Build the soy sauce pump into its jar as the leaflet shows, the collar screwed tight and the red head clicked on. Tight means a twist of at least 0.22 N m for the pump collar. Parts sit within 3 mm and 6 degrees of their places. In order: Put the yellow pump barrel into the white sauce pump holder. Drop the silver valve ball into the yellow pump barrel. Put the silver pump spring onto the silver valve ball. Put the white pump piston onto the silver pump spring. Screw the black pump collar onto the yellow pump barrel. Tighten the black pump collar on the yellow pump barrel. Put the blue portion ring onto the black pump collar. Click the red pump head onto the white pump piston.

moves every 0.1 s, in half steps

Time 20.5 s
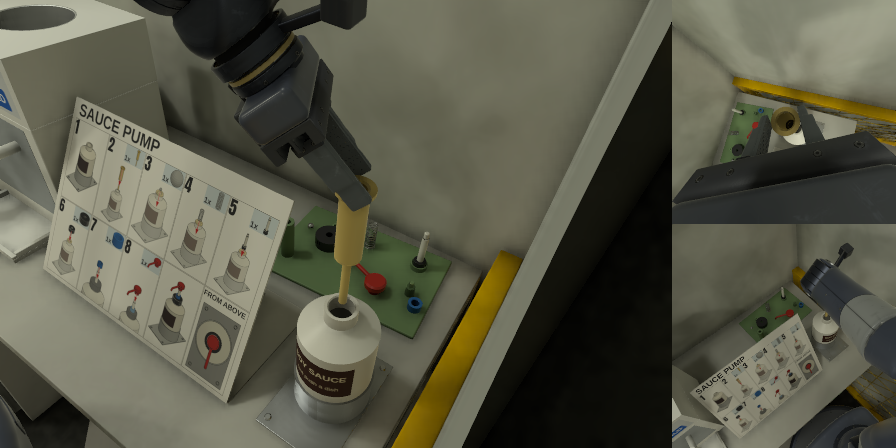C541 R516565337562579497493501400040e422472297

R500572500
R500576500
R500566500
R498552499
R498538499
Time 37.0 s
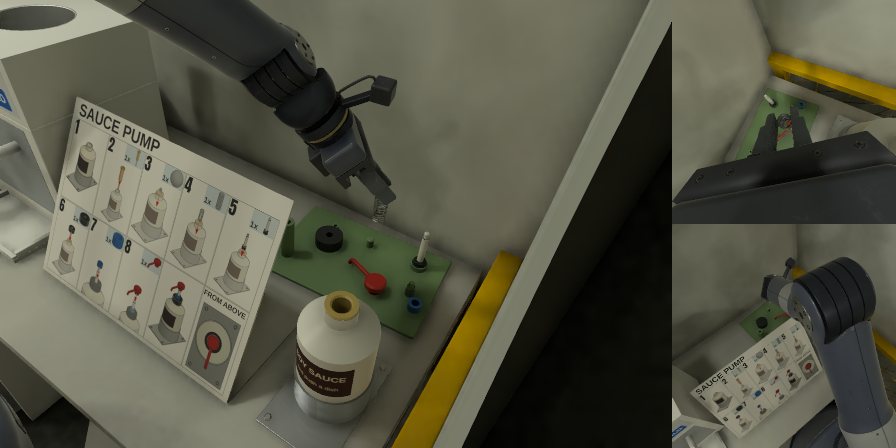C541 R529595376563577508511501401021e449491328

R456462390499516502500
R450484396500518500500
R453500408500520500500
R463508432498516499500
R476508459498510499500
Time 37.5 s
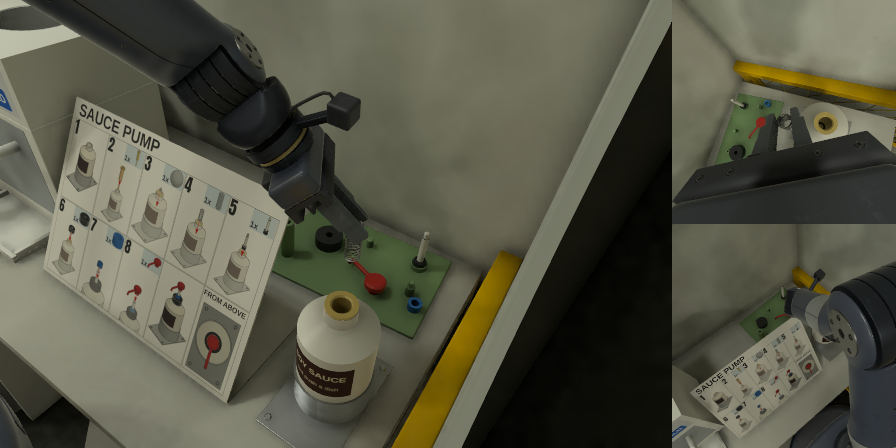C541 R518591351564577498496501400021e440481315

R489504483
R496502494499502502500
hold
hold
hold
hold
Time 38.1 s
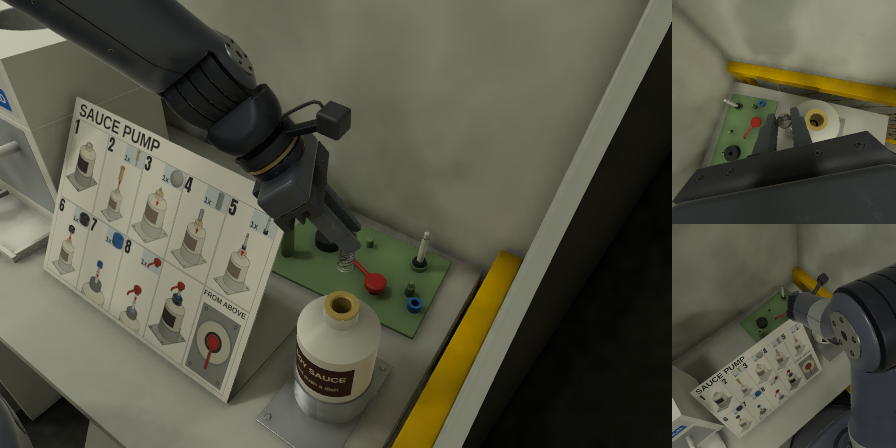C541 R517592348563578496493501400021e439480314

hold
hold
hold
R500500500
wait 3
R498500486
R497500471
R496500460
R496500455
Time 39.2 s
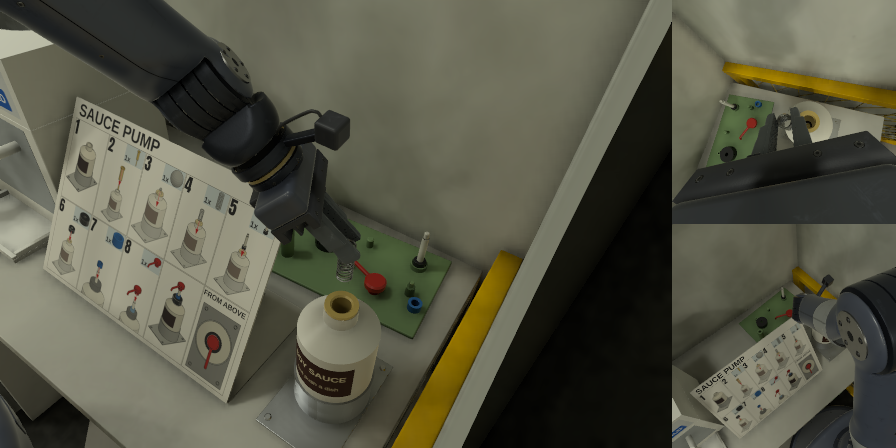C541 R516592343563578496493501400021e439480312

R495504457
R498508465
R498514481
R499524493
R498534499
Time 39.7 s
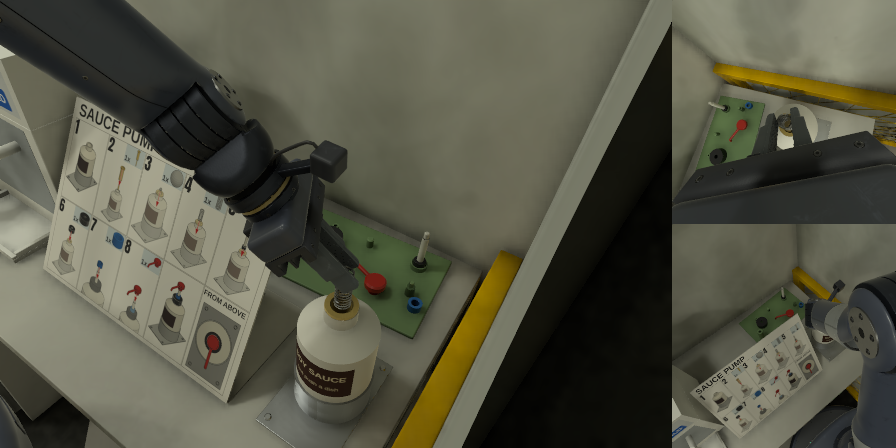C541 R516595336563578496493501400021e440480310

R500542500
R500540500
R501532498
R499516497
R498504499
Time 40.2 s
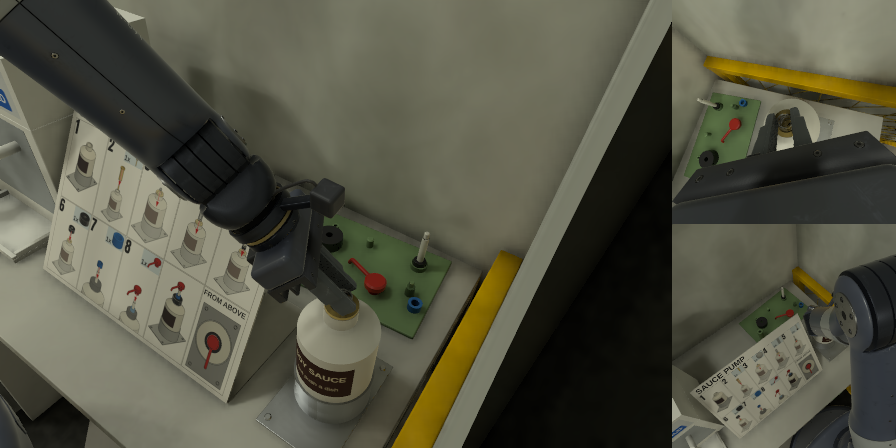C541 R516604336563578496493501400021e446484315

hold
hold
R500500500500500500513
hold
hold
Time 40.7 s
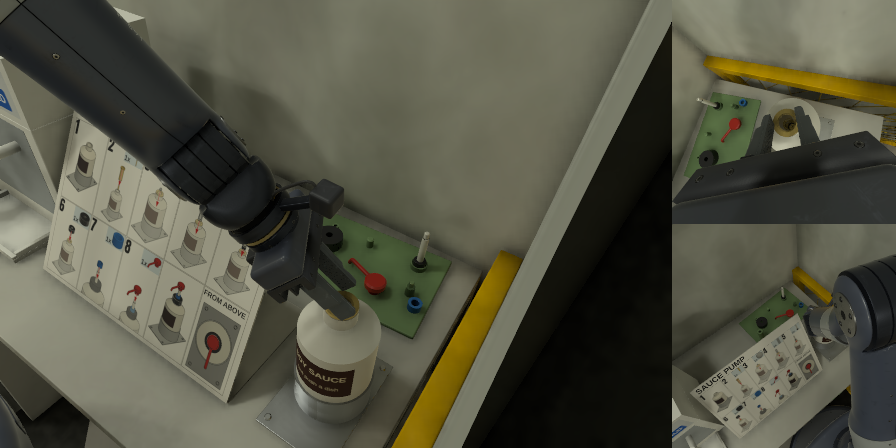C541 R516605336563578496493501400034e447484315

R499498497
hold
hold
hold
R496492500
R497484501500500500497
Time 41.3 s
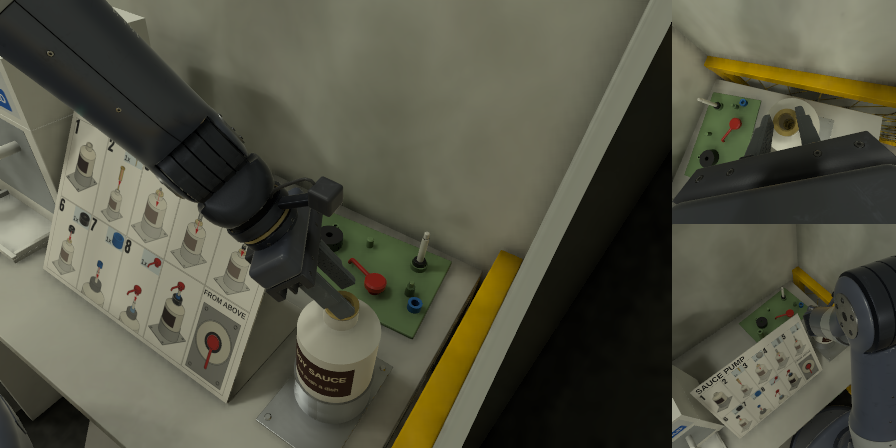C541 R515603336563578496493501400034e446483314

R510478503501500503500
R529476506501500507500
R553486520501498512500
R571500536503498513500
R575518559502496510500
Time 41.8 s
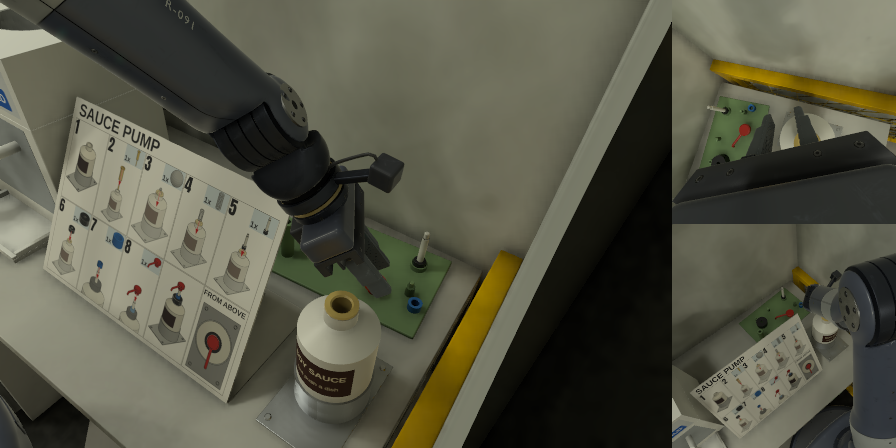C541 R528600342557582498494501400031e449485314

R573534578499494506500
R556546592499494502500
R544552599500494496500
R534554601502492492500
R528558602500490491500
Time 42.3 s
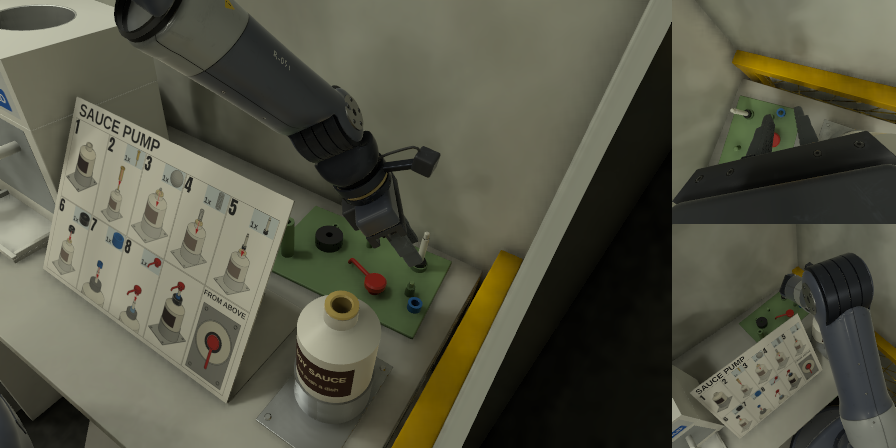C541 R541614368558582501500501400031e462501329

R526558599501488489500
R526560599503488490500
R528556591502490492500
R524548580501490494500
R516534556501492494500
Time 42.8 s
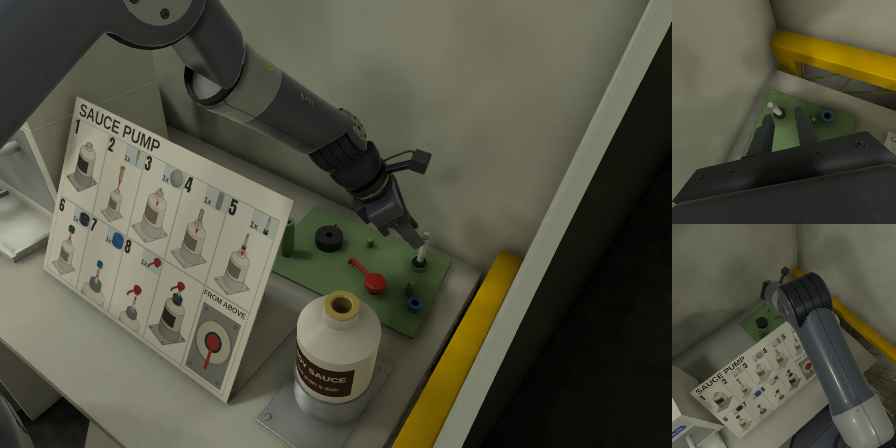C541 R548630393563578507510501401031e468525346

R508520533
R503508515
hold
hold
hold
hold
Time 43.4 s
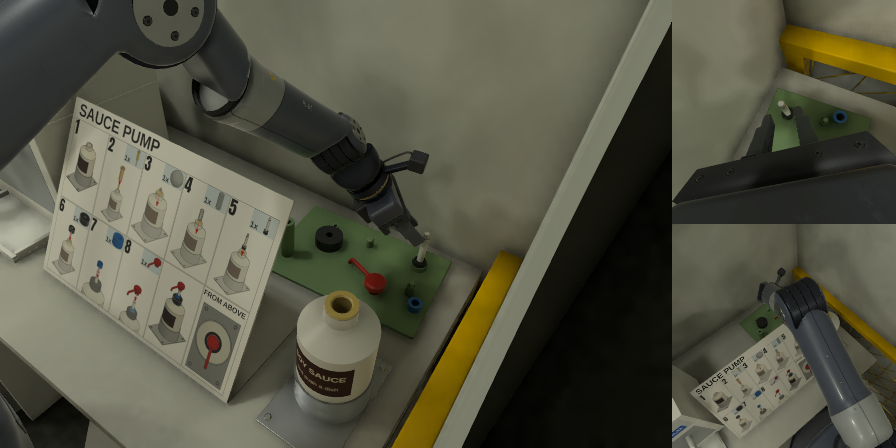C541 R549631395563577508511501401031e468527347

R507508499501500498490
R518518500
R526528502
R528530503
R522526500
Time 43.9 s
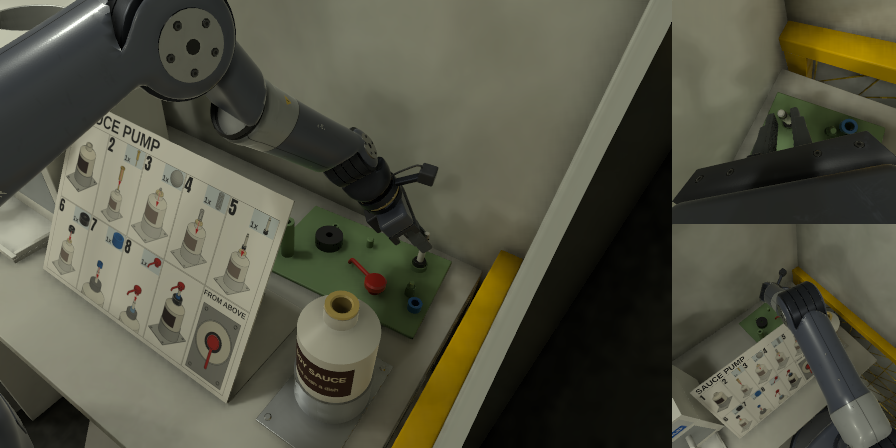C541 R554638396564577508511501401021e471534348

R516518499
R509508500
hold
hold
R498498499500500500488
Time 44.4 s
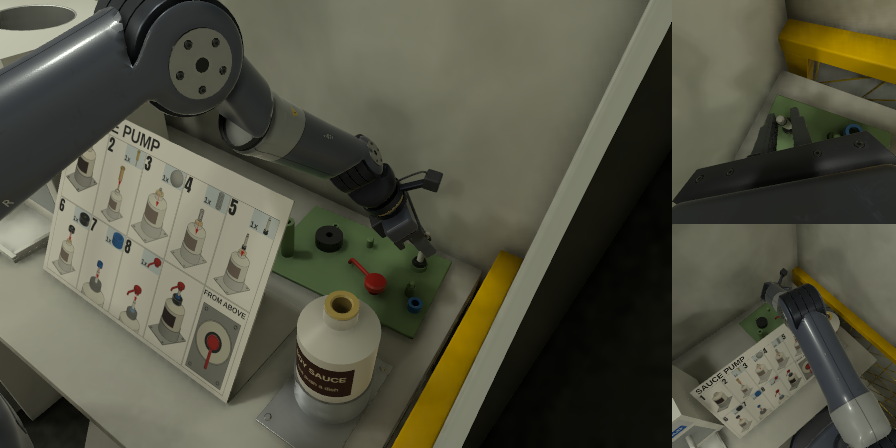C541 R556640396564577508511501401021e473537348

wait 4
R498498499500500500497
hold
hold
hold
R499482497
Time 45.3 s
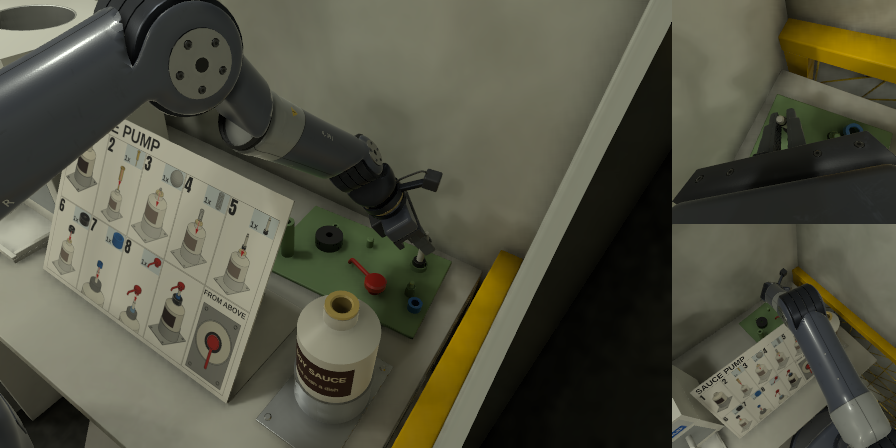C541 R556639396564577508511501401011e473537348

R497464496
R493444487
R484432474500502500500
R469418450500506500500
R456412432500510500500
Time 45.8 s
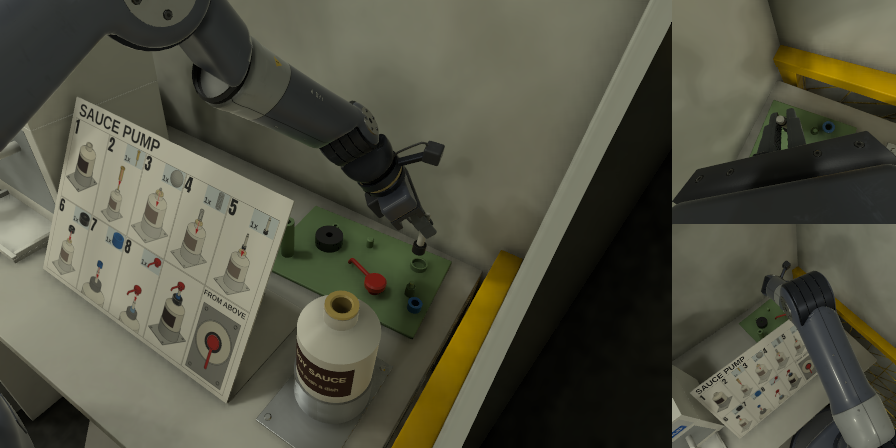C541 R551622388564576506508501400011e469522343

R451412421500510500500
R449412415499512502500
R445416414499512502500
R442420416500512500500
R434428414500512500500
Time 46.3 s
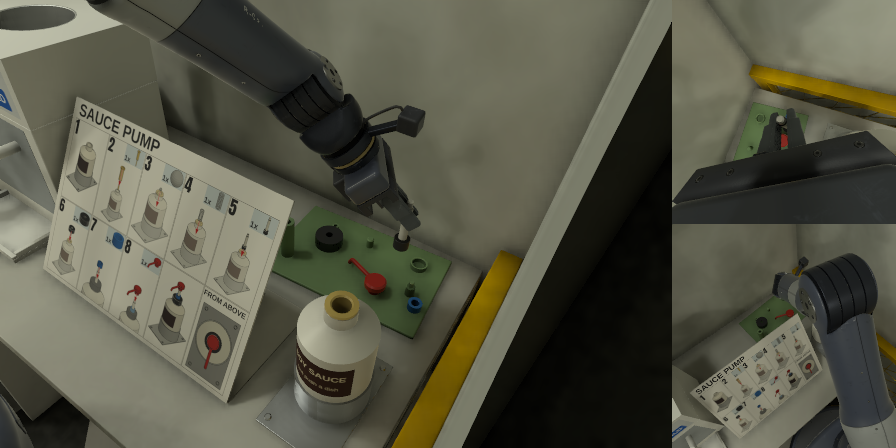C541 R537599367564576500498502400011e456496329

R425438414499510502500
R419458420499508502500
R421474430
R441490452
R461498471
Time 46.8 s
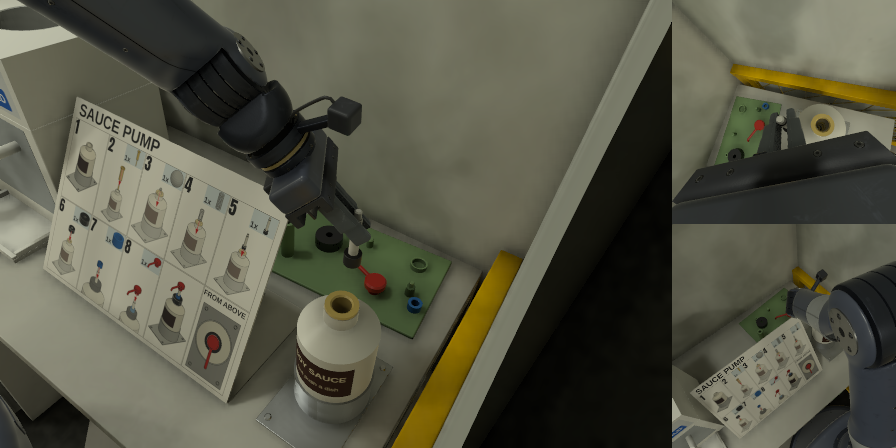C541 R519591349564577497494502400011e440481315

R482502486
R494500495
hold
hold
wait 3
R498500486
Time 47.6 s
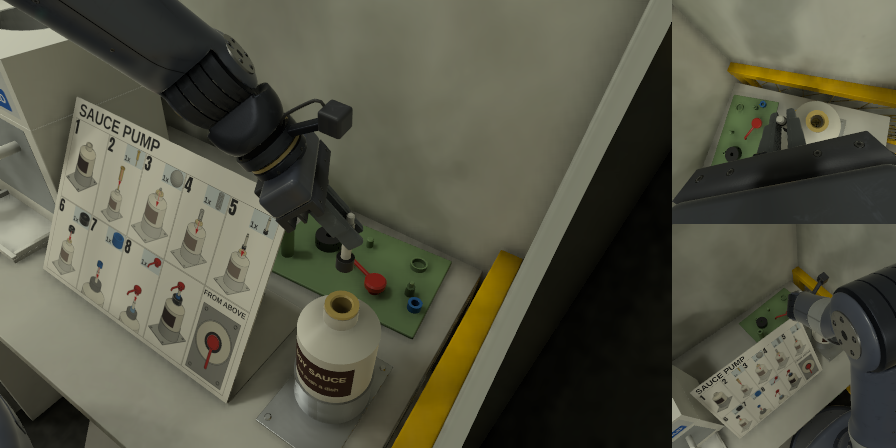C541 R517591348564577497494501400011e439480314

R498500472
R498500461
R496500455
R495504457
R498508465
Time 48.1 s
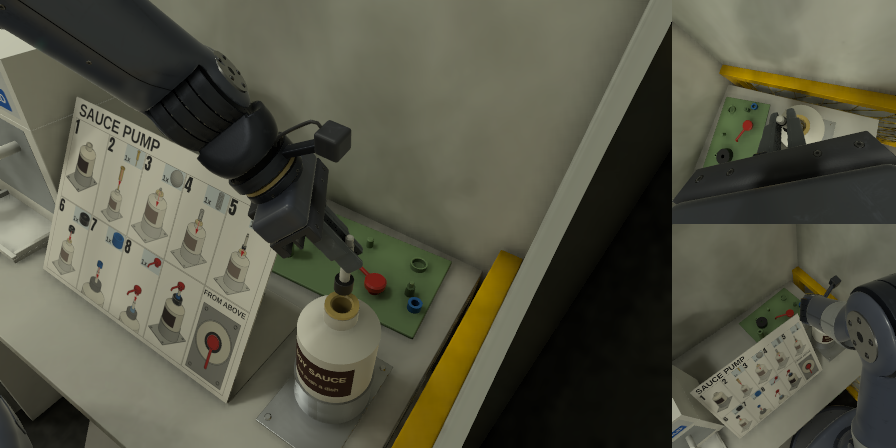C541 R516592339564577497494501400011e438479310

R499514479
R499520493
R499524497
R499528497
R500526500
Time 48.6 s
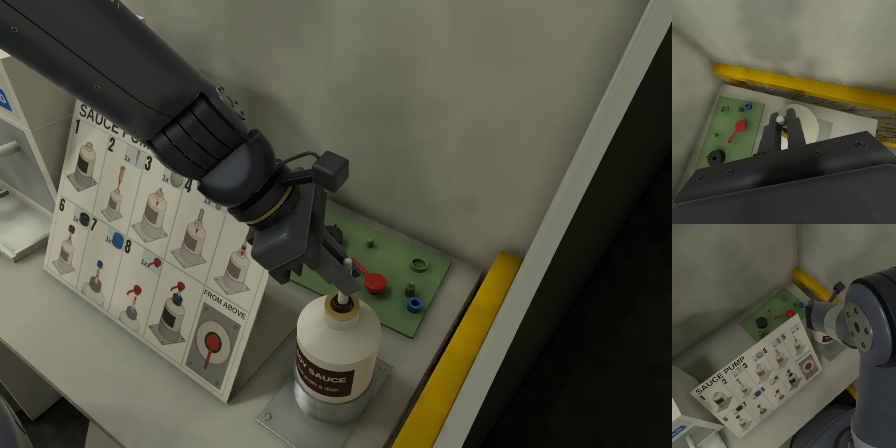C541 R516598336564577497493501400011e442481311

R500522500
hold
hold
R498500499
hold
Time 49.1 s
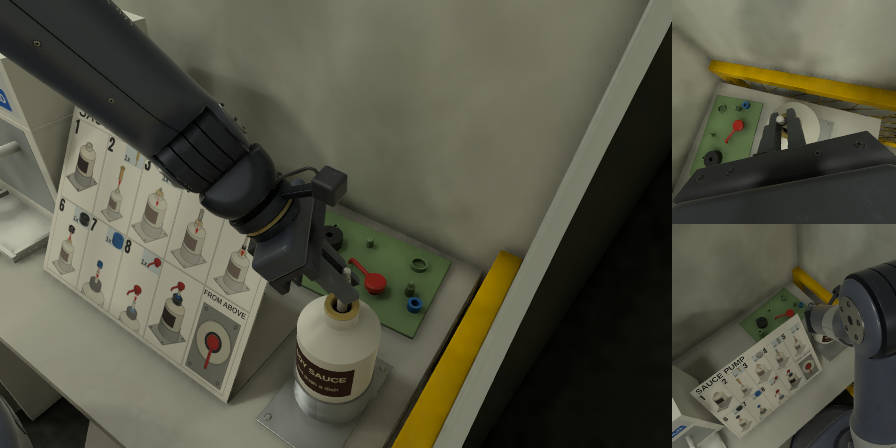C541 R516601336563577497493501400011e444482313

hold
R500498500500500500515
hold
hold
R499500497
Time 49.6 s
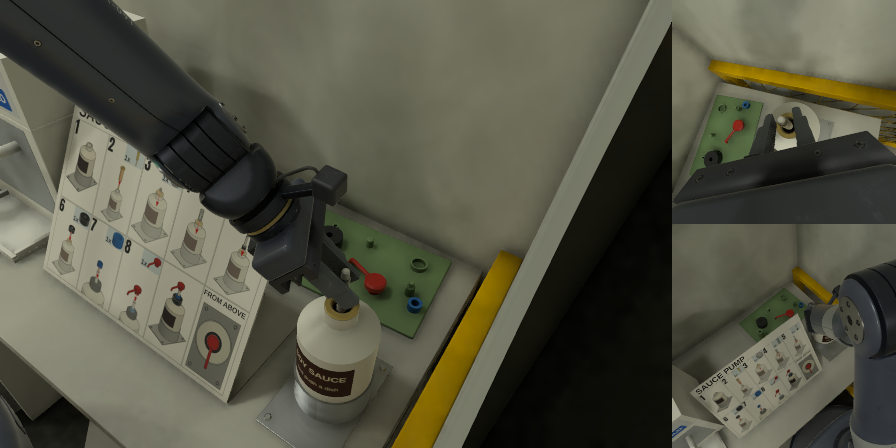C541 R516601336563577497493501400026e444482313

hold
hold
hold
R493482501
R487462503500500500540
R481448515500496504540
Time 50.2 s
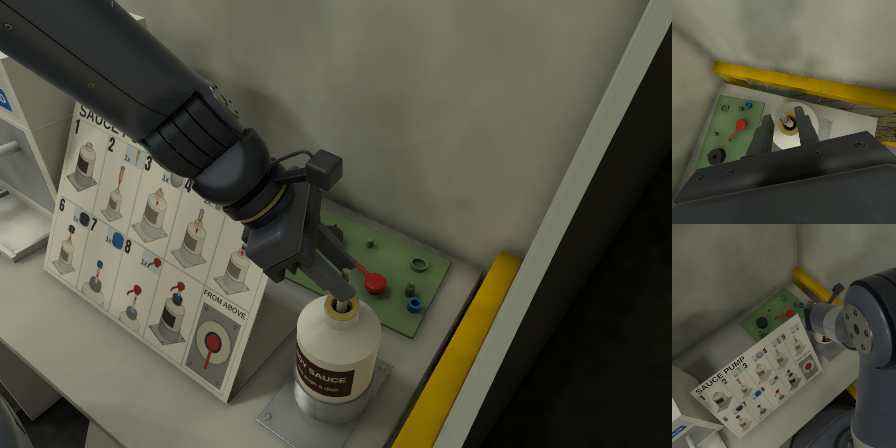C541 R514596337563577497494501400036e441480311

R479448532499492511538
R484458553500484518500
R490476571502478523500
R499496589499472529500
R503514603496466534500
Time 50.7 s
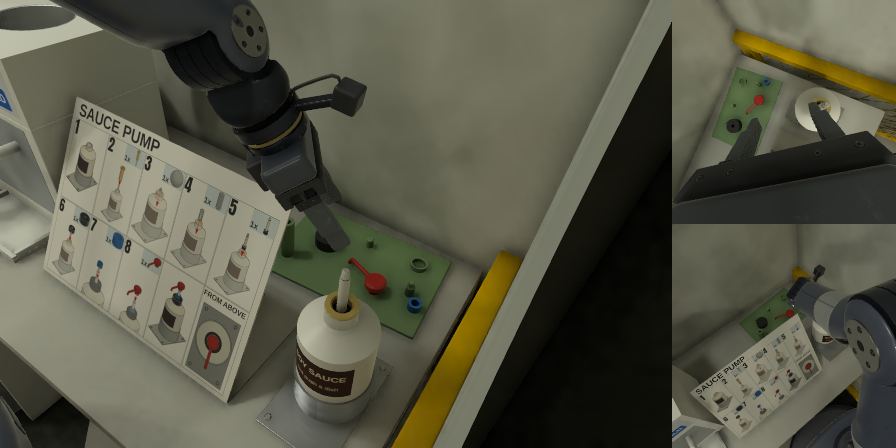C541 R512588355547588506513500401070e436478310

R509534610494460533500
R511552611493458532500
R511570605492462529500
R511582598492466525500
R509590588491472522500
